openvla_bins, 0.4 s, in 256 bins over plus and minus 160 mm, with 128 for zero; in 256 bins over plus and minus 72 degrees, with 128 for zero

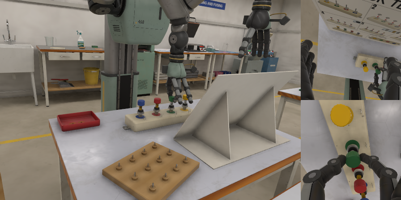R 93 -15 890, -7 95 31, 38 31 -87, 22, tips 0 -16 145, 23 104 128, 0 23 149, -23 104 128. L 376 -175 784, -7 95 30, -76 15 -63, 126, tips 0 76 145, 23 -74 147, 0 -74 147, -23 -74 147. Base. Camera 357, 7 -95 -30

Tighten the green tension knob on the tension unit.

128 128 128 122 207 154 14 128 128 128 128 128 128 128 128 128 128 128 128 128 128 128 128 128 128 255 128 128 128 128 128 128 128 128 128 128 128 128 128 128 128
